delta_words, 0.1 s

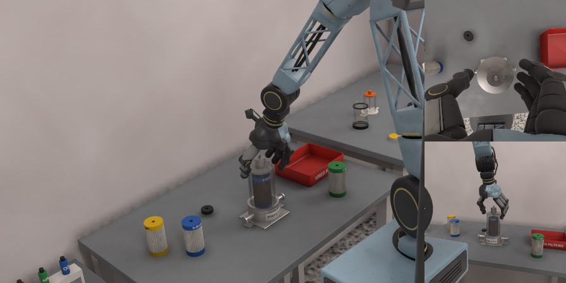R 60 782 1482, -23 92 32, 81 0 58, 95, tips 0 -60 176, 30 58 178, 0 59 178, -30 58 178. Camera 966, -5 42 91, 99 11 0

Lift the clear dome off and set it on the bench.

R down 21 tipaway 0 open 1t500500500i500500500r500501500
